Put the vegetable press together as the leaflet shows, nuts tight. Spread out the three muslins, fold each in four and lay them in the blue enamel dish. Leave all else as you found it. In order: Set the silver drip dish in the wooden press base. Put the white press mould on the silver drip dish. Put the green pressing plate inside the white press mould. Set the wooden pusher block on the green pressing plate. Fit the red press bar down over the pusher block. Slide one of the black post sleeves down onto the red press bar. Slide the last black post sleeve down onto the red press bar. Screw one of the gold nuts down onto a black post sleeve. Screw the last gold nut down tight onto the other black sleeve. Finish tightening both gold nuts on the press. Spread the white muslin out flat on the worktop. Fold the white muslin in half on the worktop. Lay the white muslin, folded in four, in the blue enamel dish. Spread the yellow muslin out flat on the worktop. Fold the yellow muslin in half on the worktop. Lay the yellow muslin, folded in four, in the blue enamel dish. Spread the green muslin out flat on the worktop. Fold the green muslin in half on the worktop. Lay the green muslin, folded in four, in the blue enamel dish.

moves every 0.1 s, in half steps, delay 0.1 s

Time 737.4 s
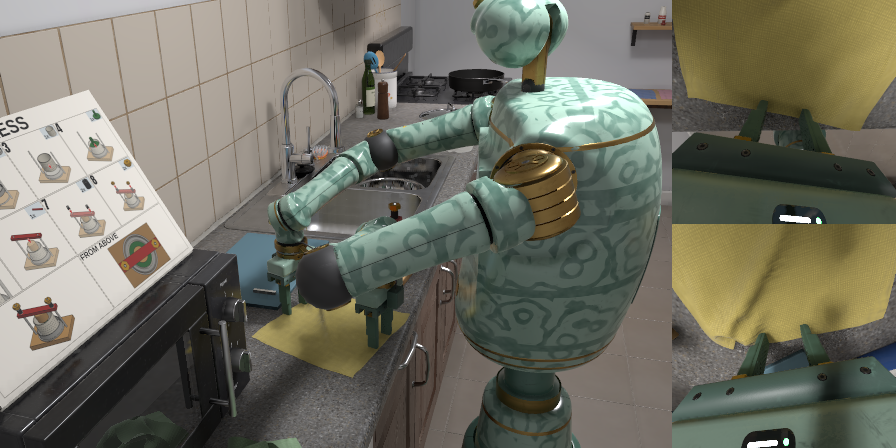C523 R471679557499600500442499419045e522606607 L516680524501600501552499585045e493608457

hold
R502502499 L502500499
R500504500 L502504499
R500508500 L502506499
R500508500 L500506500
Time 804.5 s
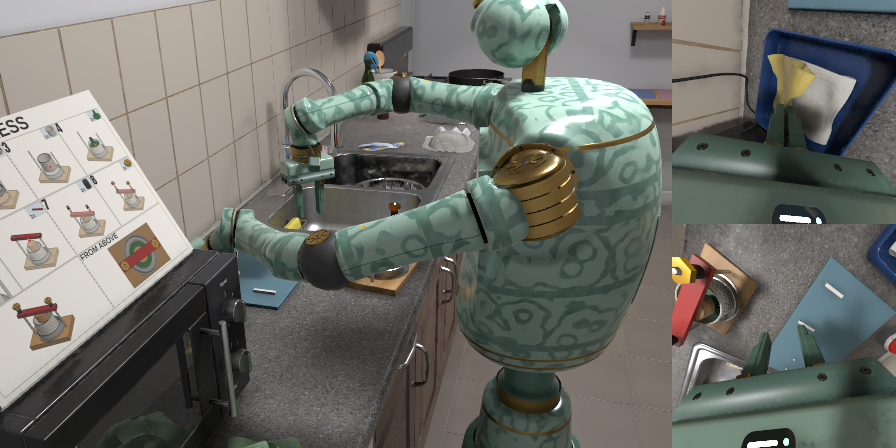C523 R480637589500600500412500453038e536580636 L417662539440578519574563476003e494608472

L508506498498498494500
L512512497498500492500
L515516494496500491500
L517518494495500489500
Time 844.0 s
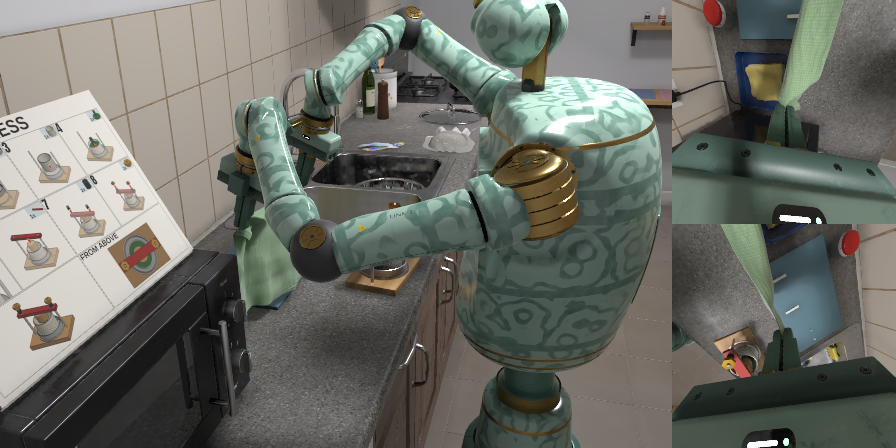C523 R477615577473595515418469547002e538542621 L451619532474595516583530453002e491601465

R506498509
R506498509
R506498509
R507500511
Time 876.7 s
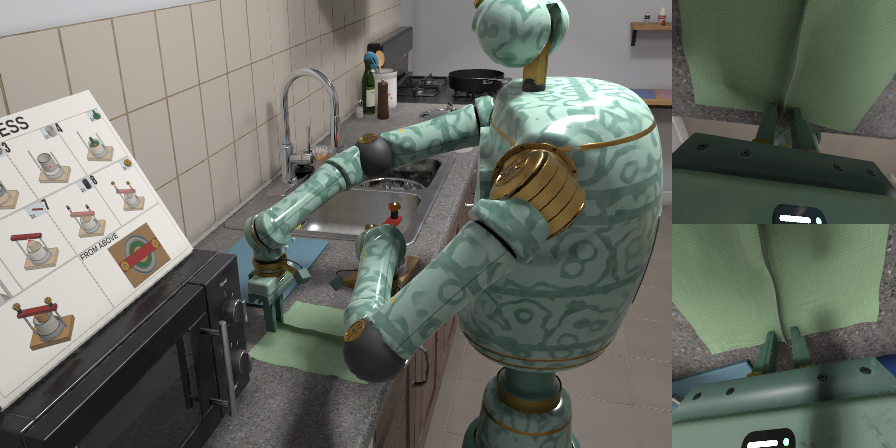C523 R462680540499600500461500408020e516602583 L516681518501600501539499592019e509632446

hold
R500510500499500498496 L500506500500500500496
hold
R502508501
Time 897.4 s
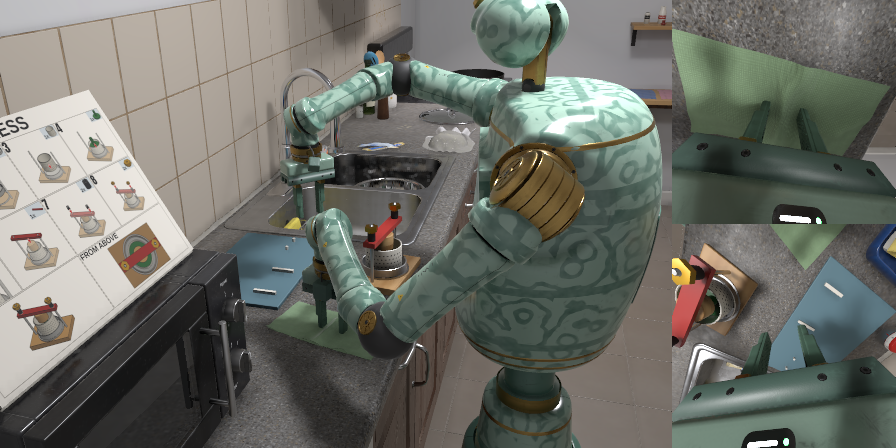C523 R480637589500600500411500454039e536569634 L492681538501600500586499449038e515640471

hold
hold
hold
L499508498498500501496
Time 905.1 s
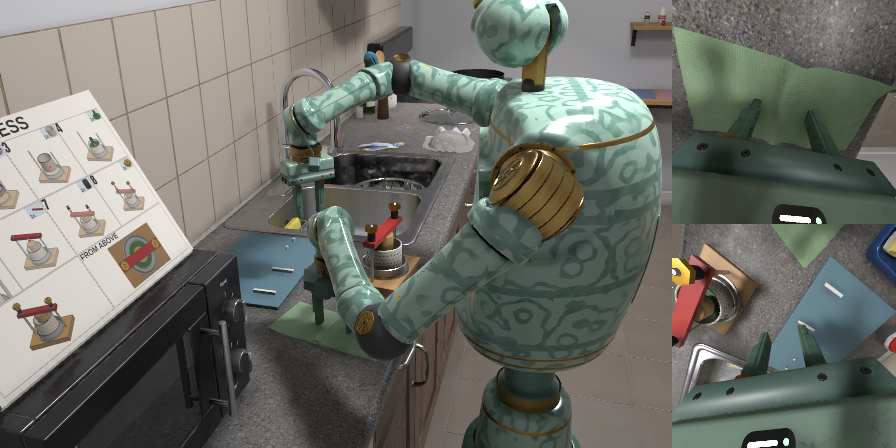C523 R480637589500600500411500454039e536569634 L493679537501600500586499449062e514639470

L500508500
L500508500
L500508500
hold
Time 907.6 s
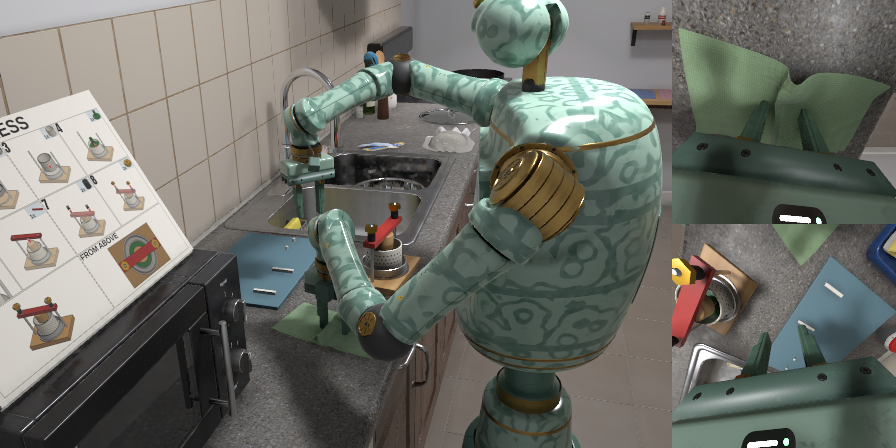C523 R480637589500600500411500454039e536569634 L493681537500600500586499449042e515640470

L499508498500498500495
hold
L501508498500500500500
hold
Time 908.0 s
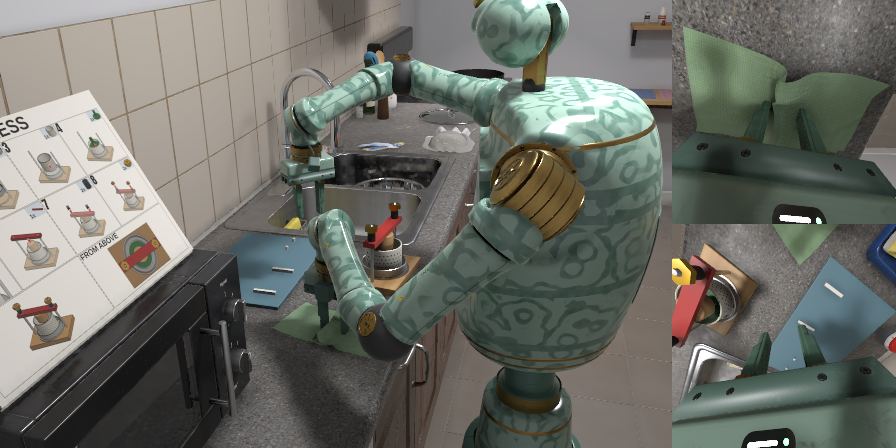C523 R480637589500600500411500454039e536569634 L493681537500600500586500449038e515640470

L501508498500500500496
hold
hold
hold
L502506499500500500494
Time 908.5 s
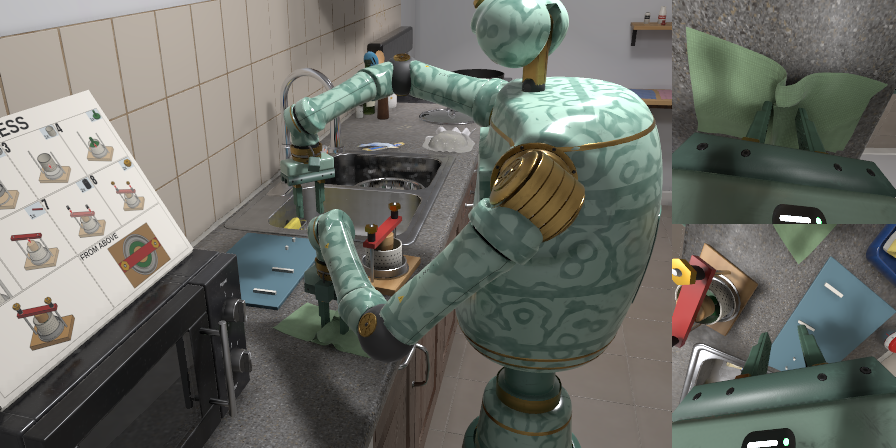C523 R480637589500600500411500454039e536569634 L493681537500600500586500449034e515640470

hold
L499508498
hold
L501508498498500501496
hold
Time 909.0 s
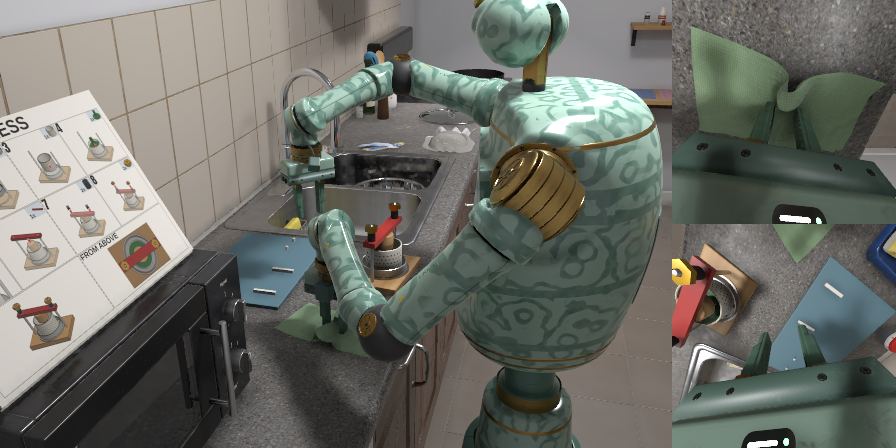C523 R480637589500600500411500454039e536569634 L493681537500600500586500449025e515640470

hold
hold
L500506500500498500495
hold
L501508498500500500500
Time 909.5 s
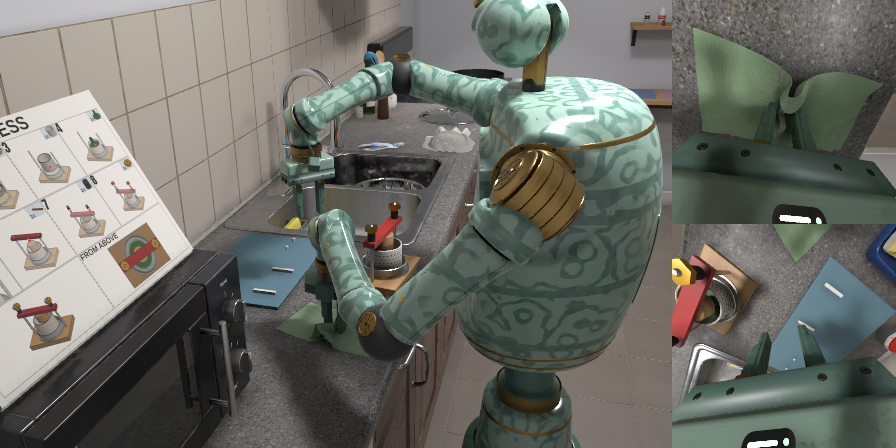C523 R480637589500600500411500454039e536569634 L493681537500600500586500449021e515640470

L501508498
L501508498500500500495
hold
hold
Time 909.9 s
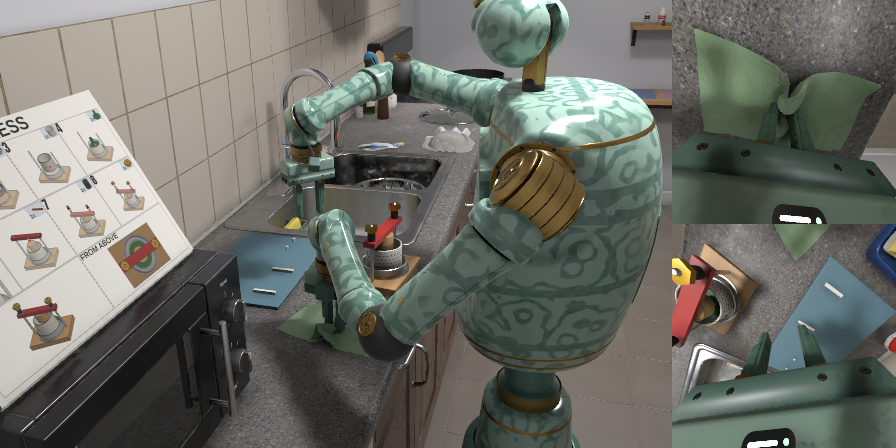C523 R480637589500600500411500454039e536569634 L493681537500600500586500449017e515640470

hold
L501508498500500500494
hold
hold
hold
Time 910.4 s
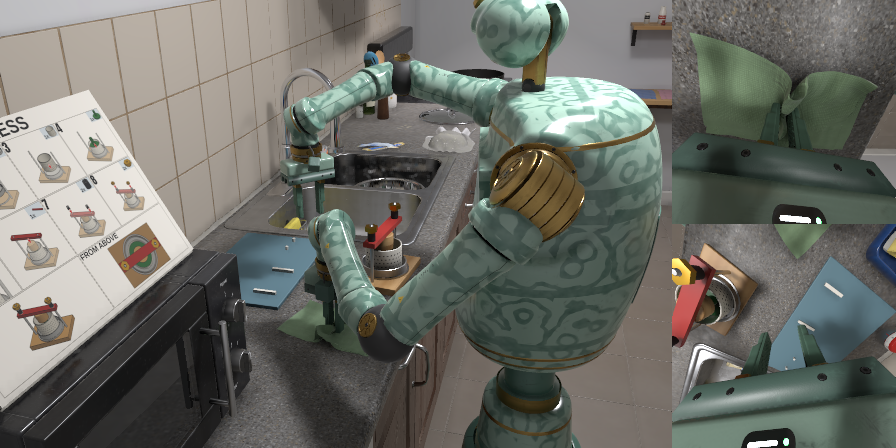C523 R480637589500600500411500454039e536569634 L493681537500600501586500449013e515640469

L501508498498500499496
hold
hold
hold
L501508498500500500495
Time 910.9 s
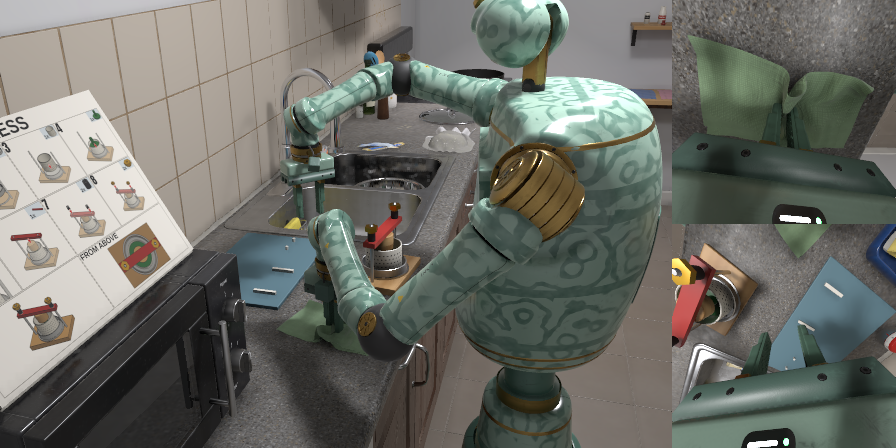C523 R480637589500600500411500454039e536569634 L493681537500600500586500449010e515640470

L501508498500500500495
L502508499500498500504
hold
L501506498499500498495
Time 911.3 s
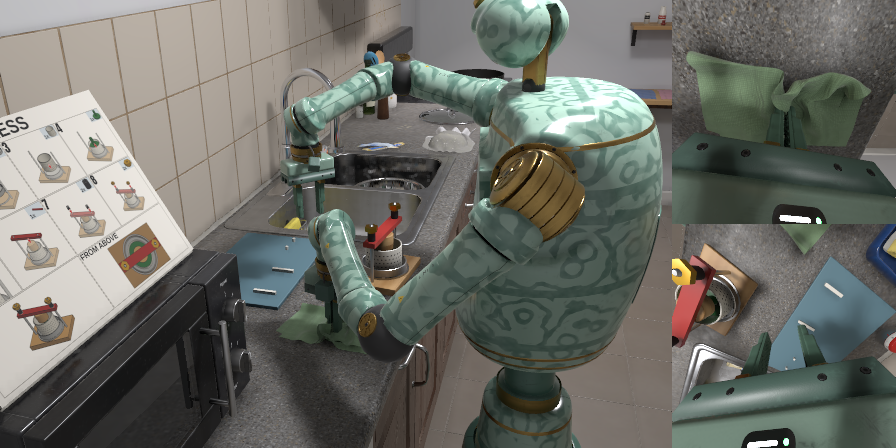C523 R480637589500600500411500454039e536569634 L493681537500600500586500449004e515640470

hold
L500508500
hold
hold
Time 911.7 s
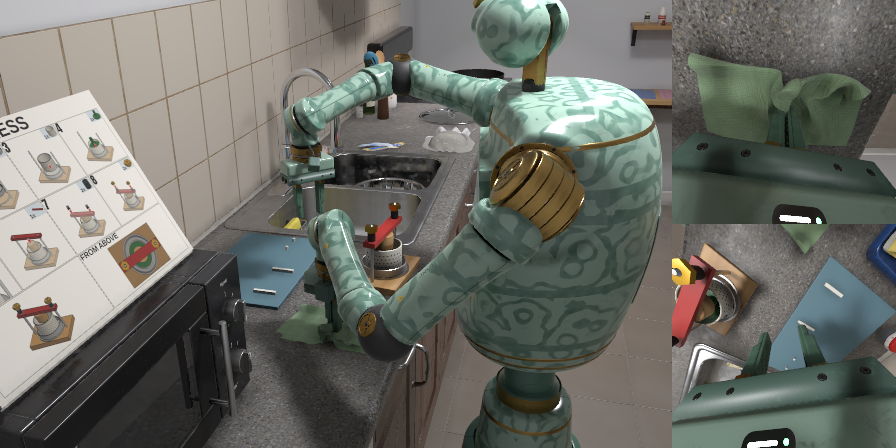C523 R480637589500600500411500454039e536569634 L493681537501600500586500449002e515640470

hold
L501508498
L501506498
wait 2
L502502499
L502494499498500501500
L499486498
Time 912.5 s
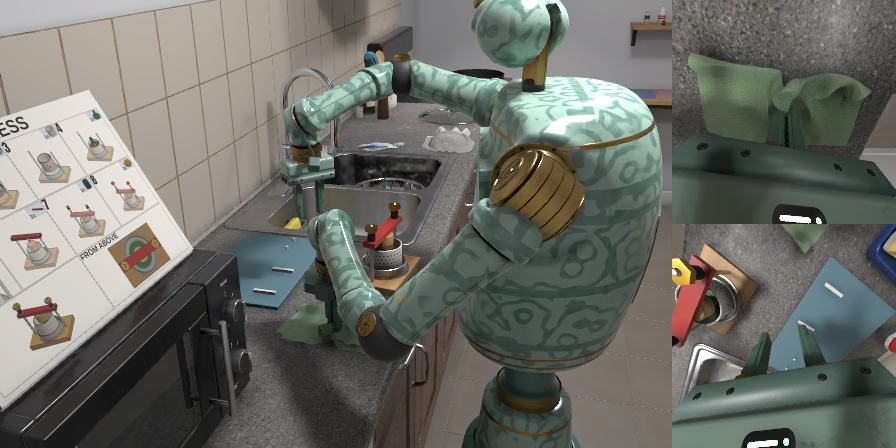C523 R480637589500600500411500454039e536569634 L494681537501600500586499449002e515640470

L499476498
L500474500
L500472500
L500472500
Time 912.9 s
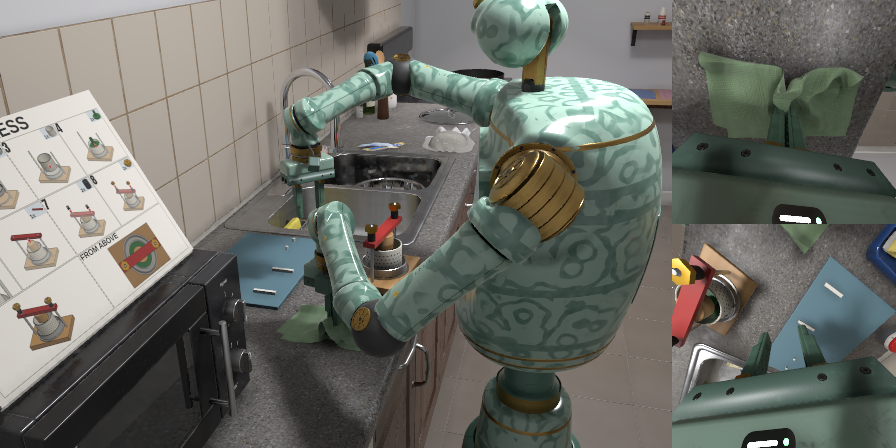C523 R480637589500600500411500454039e536569634 L493675537500600500586500449002e512637469

L502474499
L500474500501500502500
L499476498
L500478500e480476495
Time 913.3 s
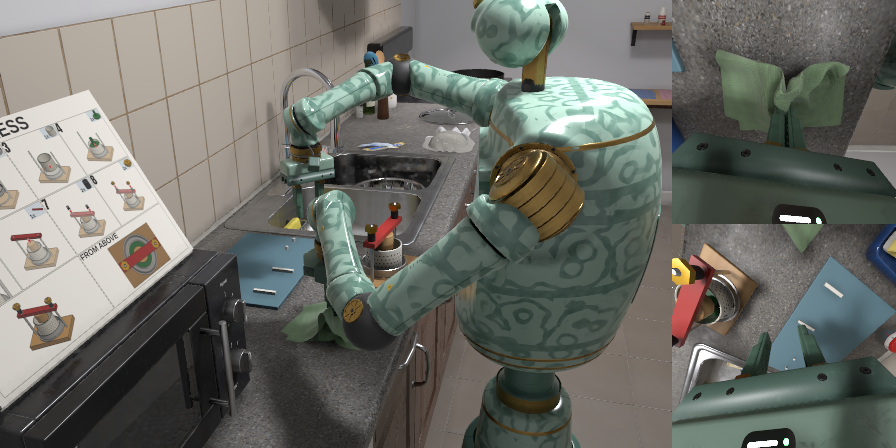C523 R480637589500600500411500454039e536569634 L493670537499600500586500449002e509634469

L500484500e480476495
hold
hold
hold
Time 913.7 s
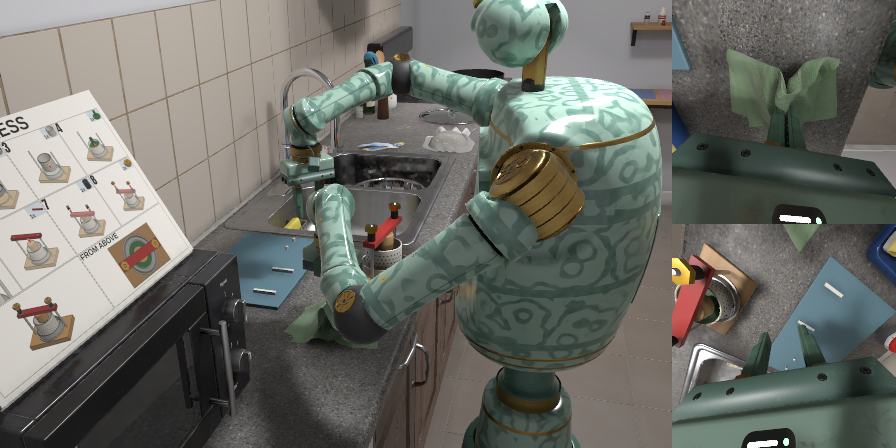C523 R480637589500600500411500454039e536569634 L493668537500600500586500449002e506630468

L502492499
L502482499
L498472501
L497468503499500498500
L492468508
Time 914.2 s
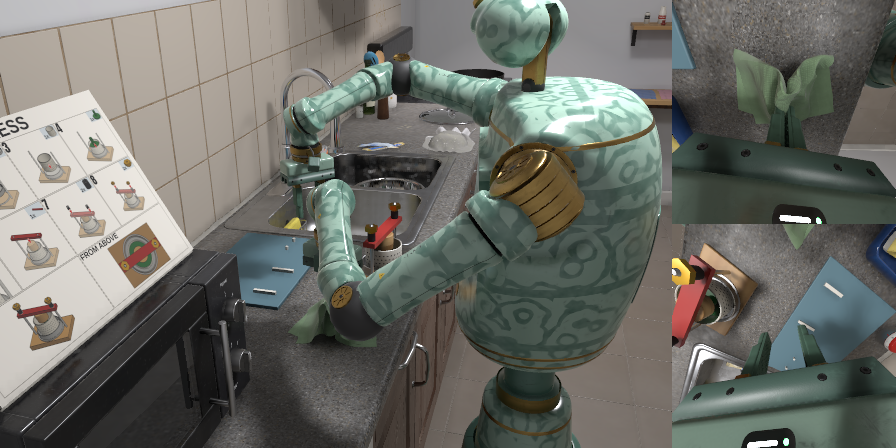C523 R480637589500600500411500454039e536569634 L493665537500600500586500449002e504628468

L487472512
L481482515
L476492519
L473496522
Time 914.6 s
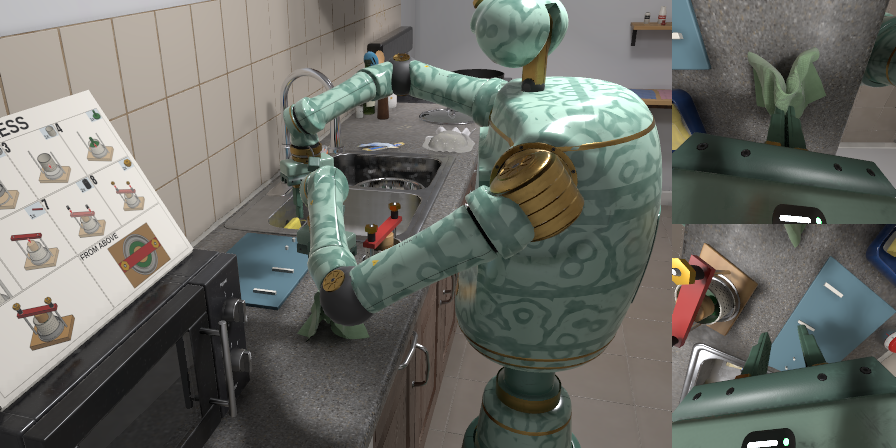C523 R480637589500600500411500454039e536569634 L490659539501600499586499449002e501623471

L473498522e507502527
L473502522e510506529
L476508519
L477516516
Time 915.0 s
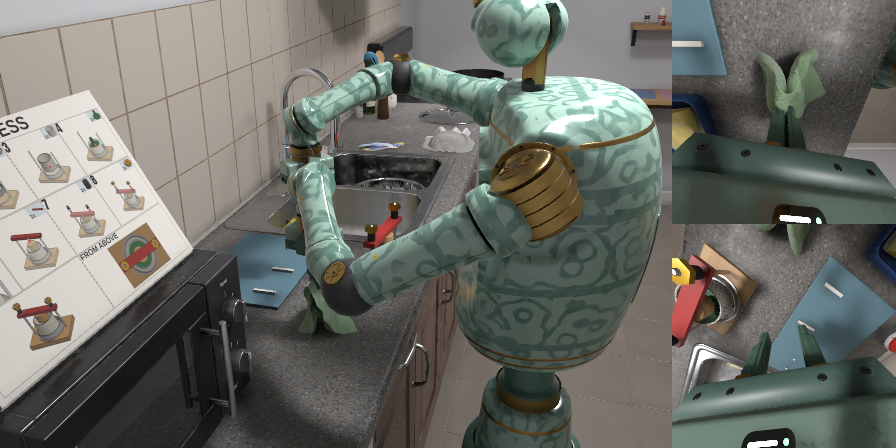C523 R480637589500600500411500454039e536569634 L484659544501600499586499449002e502623477

L479522516
L485526512
L488528511
L492524508
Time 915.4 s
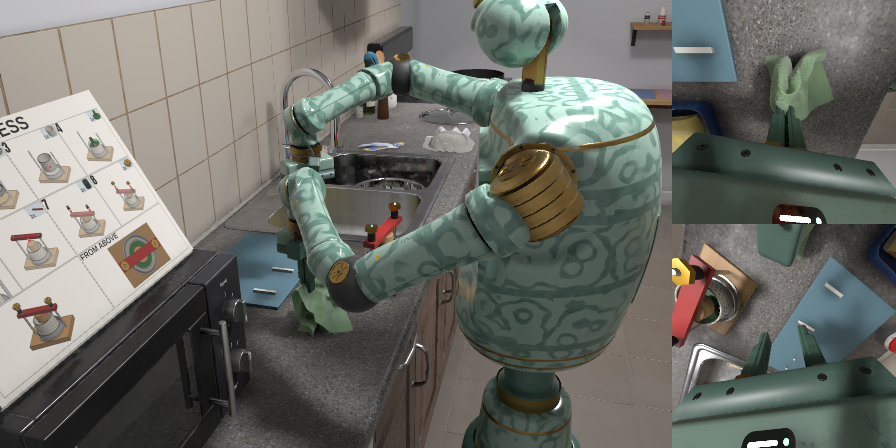C523 R480637589500600500411500454039e536569634 L480664547501600499586499449002e504624481

L493518506
hold
L500502500
hold
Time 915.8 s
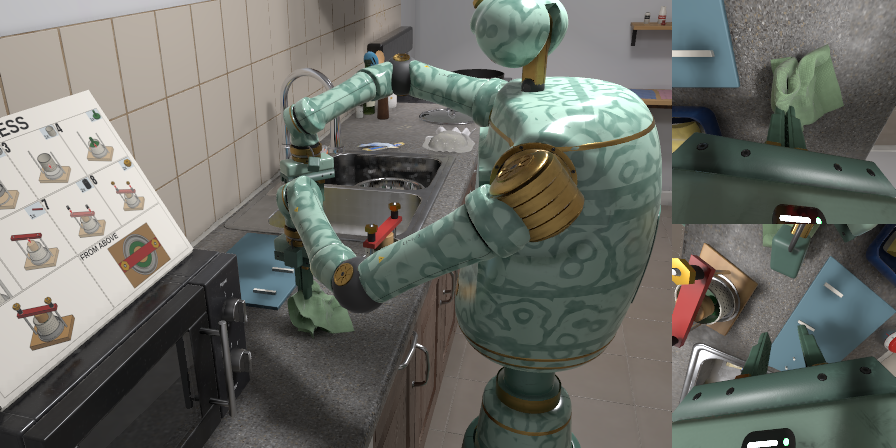C523 R480637589500600500411500454039e536569634 L478668548500600500586500449002e506626483

hold
L503488497
L507474494500498500500
L511460493500496500500
L512450491500496500500
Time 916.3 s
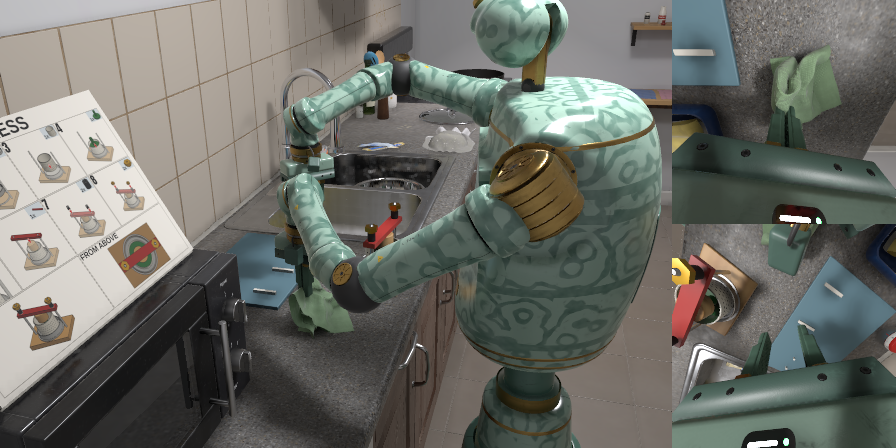C523 R480637589500600500411500454039e536569634 L479664548500600500587500450002e504624482

L514444490500496500500
L512442491500494500500
L510444491500490500500e469448483
L508446492499486498500
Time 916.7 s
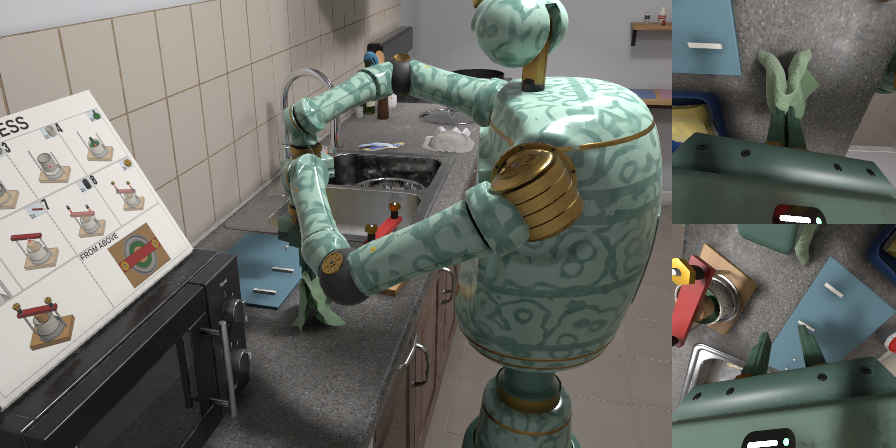C523 R480637589500600500411500454039e536569634 L481653546499600500588501453002e498616478

L508446490499482498500
L508448490499480498500
L506450492500478500500
L506450492500476500500
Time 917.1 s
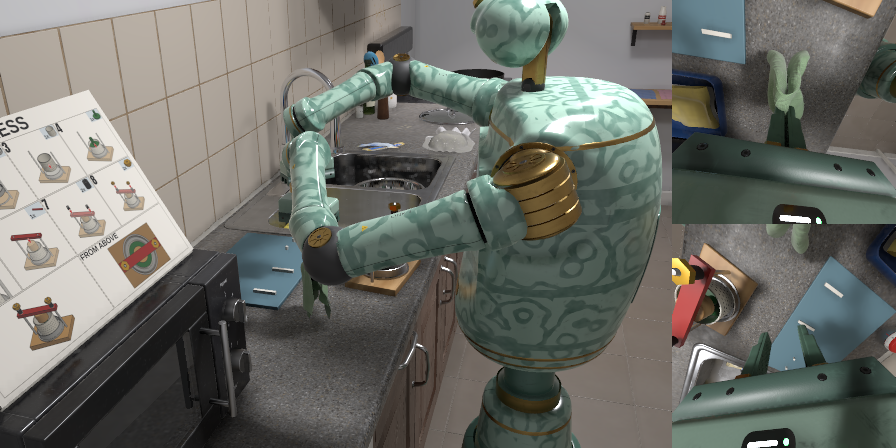C523 R480637589500600500411500454039e536569634 L483642544500600500594500466002e493604475

L506452492500476500500
L506452492500476500500
L504452493500476500500e490456494
L504452493502478499500
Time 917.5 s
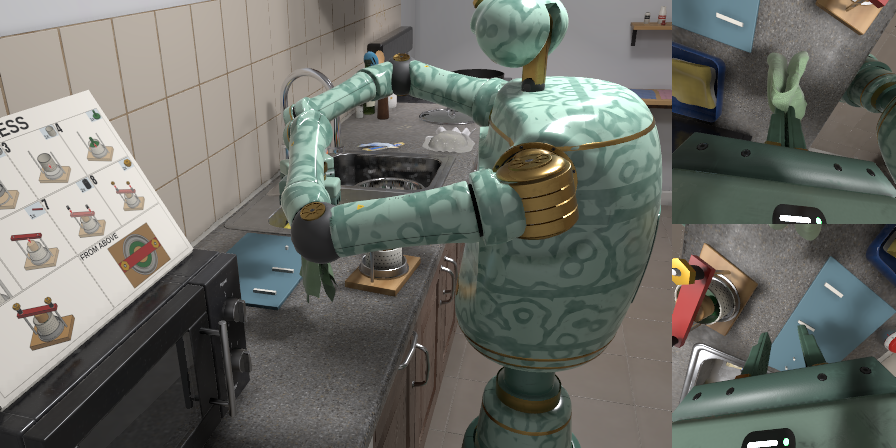C523 R480637589500600500411500454039e536569634 L484633543500600500598500481002e491596473

L502456493502478499500
L502458493500478500500
L500466494499480498500
L501476496499486498500
